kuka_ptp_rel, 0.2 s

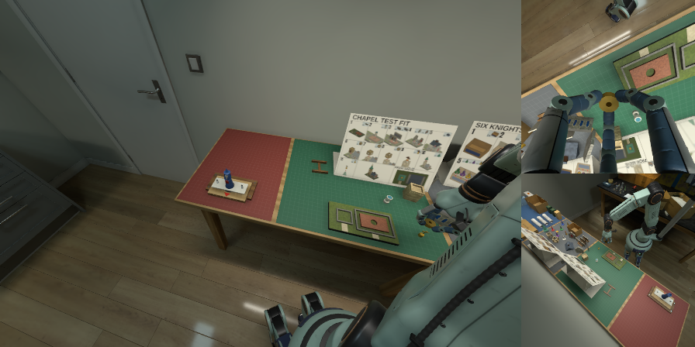R joints 68 15 112 11 50 -78, 151 -403 146, -1 0 -100, 100 5 -1, 24, tips 0 -18 146, 17 10 146, -18 12 146. Torso joints 230. Base. Camera 52 188 656, 66 -19 -73, -28 -96 0

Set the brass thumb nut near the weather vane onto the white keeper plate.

PTP_REL {A1 -6.43, A2 -3.81, A3 4.13, A4 -0.37, A5 -1.25, A6 0.60}
GRIP(9.0)
